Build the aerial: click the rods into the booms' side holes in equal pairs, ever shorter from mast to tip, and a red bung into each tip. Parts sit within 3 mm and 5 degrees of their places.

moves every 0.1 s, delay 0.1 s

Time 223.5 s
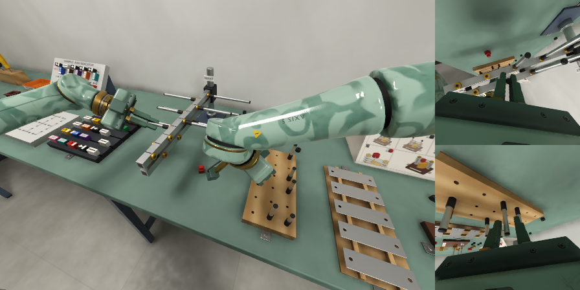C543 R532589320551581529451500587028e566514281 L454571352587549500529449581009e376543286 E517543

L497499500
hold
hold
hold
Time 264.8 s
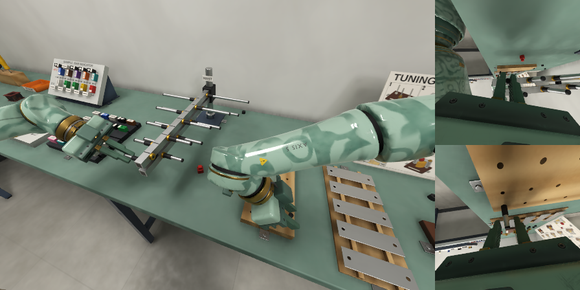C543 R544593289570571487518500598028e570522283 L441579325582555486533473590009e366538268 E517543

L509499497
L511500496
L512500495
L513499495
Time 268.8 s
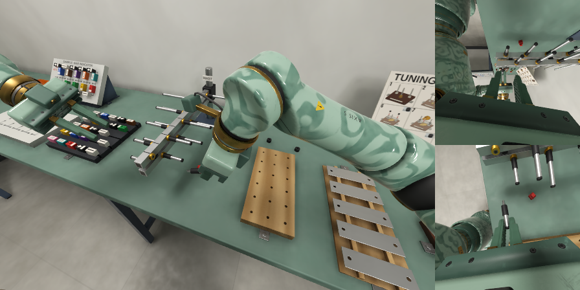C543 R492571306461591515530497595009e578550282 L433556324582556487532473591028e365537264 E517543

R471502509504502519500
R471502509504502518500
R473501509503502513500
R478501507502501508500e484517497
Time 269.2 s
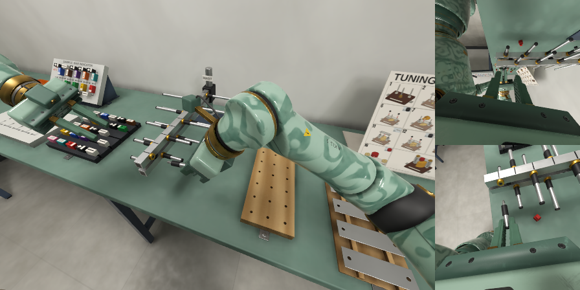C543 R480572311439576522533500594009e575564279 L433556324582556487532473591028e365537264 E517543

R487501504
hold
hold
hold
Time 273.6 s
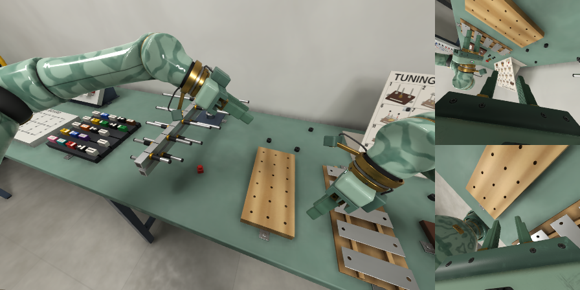C543 R558590291468594496577529556032e621561244 L522550334581558500494508599040e405531313 E517543

R555509478495513491500 L540493507507494506500
R554508477496513490500 L526494504504497503500e528483504
R553506476496514490500e513488458 L512496502
R553505474497514491500 L503498501501499500500
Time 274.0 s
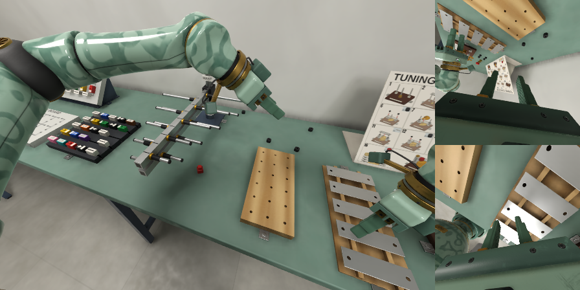C543 R582594282479598494590521538032e630555227 L537548336576564510487500599040e423522318 E517543

R553504472498515491500
R552502472499516491500
R550500471499516492500
R549498469500516493500
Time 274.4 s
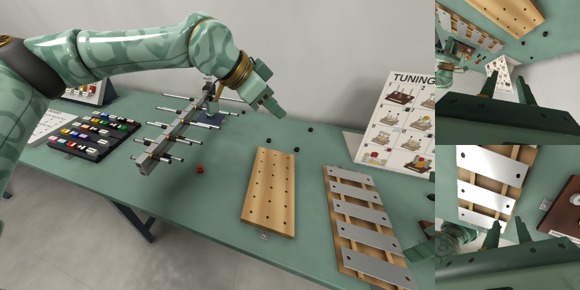C543 R602596272489599495597512519032e633548207 L537548336576564511487499599040e424521318 E517543

R548496466501517493500
R546494464502518494500
R543492463502514495500
R540491463501510497500e485475461
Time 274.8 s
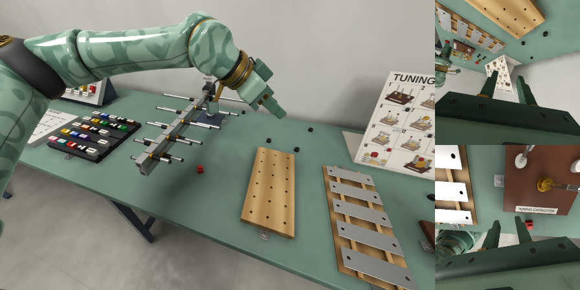C543 R622594258497600498600503494032e631536187 L537548336576563511487499599040e424521319 E517543

R527494473501505498500e488485474
R513497486
R504499494
hold
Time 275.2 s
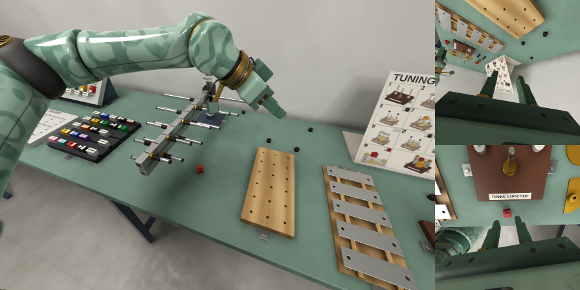C543 R634592246500600500599500485032e626528175 L537548336576564511487499599040e424521319 E517543

hold
hold
R498513500
R498525500
R498525500
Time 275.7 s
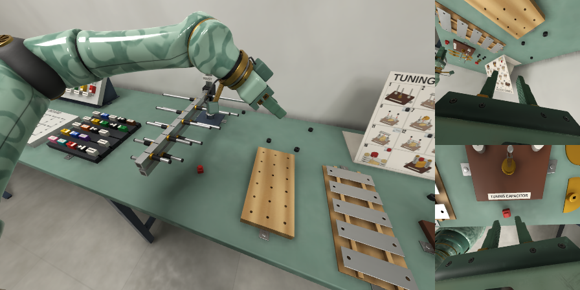C543 R634592246500600500599500485032e626528175 L537548336576564511487499599040e424521318 E517543

R499517500500500500500
R499509500
hold
hold
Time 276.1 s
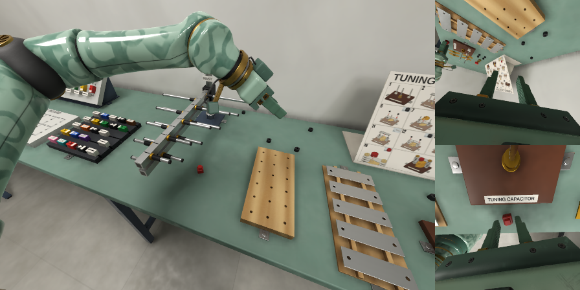C543 R633602246500600499599500485032e627530177 L537548336576564511487499599040e424521318 E517543

R500499499500500500468
hold
hold
hold
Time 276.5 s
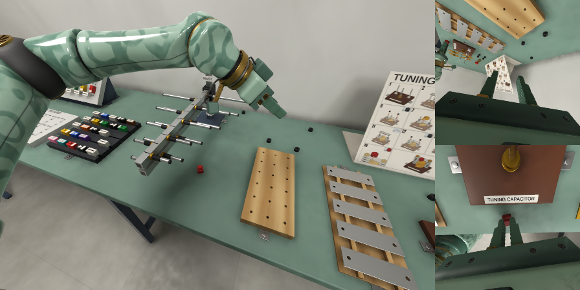C543 R633602246500600499599500485011e627530177 L537548336576564511487499599040e424521318 E517543

R500498500
R500492500
R500483500
R500468499504498503500
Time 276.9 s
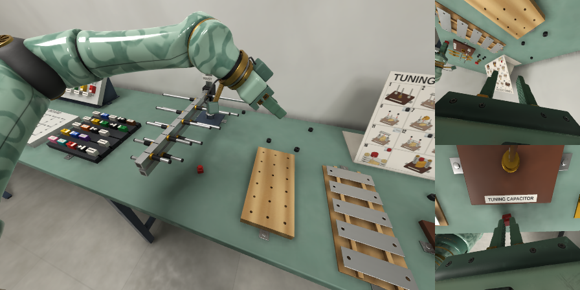C543 R634600246500600499599500485011e627529176 L537548336576564511487499599040e424521318 E517543

R499456500507495506500
R495459504510493508500
R490471510512491509500
R486484516513491510500e499508497
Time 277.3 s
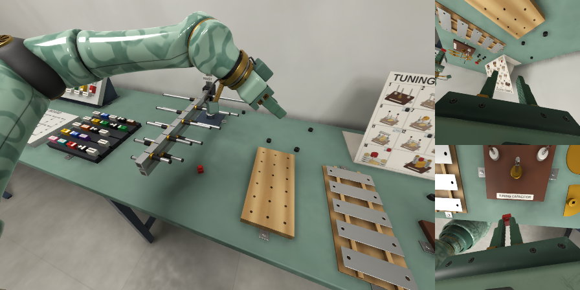C543 R632584248491599510599510494011e624526171 L537548336576563511487499599040e424521319 E517543

R482490520513490510500e501510499
R480493523514489510500
R479495523514489509500
R478495524514490509500
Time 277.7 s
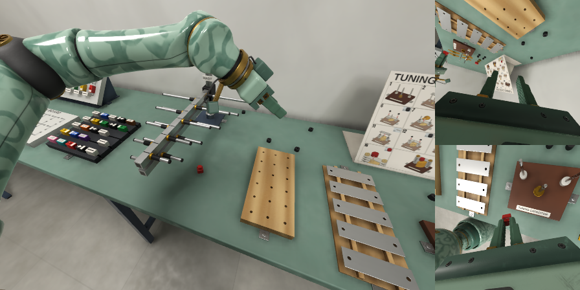C543 R625580256475593526597523512011e624528170 L537548336576564511487499599040e424521318 E517543

R477496525514489508500
R476496526515488508500
R475496526514488507500
R475495527514488506500
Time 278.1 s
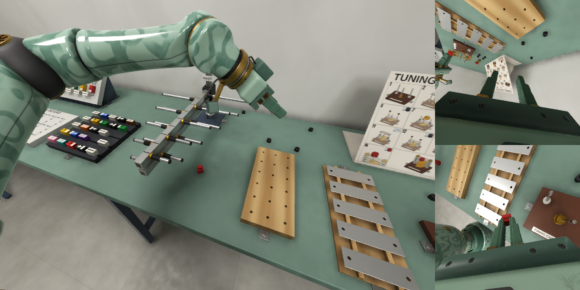C543 R615578267459582539590529534011e626531174 L537548336576564511486499599040e424521318 E517543

R474495528514488506500
R474495528514487506500
R473493529514486505500
R472492530514486504500
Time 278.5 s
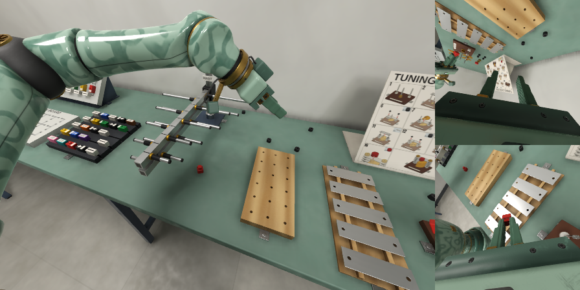C543 R604576279444570545579527555011e629535181 L537548336576564511486499599040e424521318 E517543

R471492530513486504500
R471491530512485503500
R471489531512485503500
R470487532511485502500
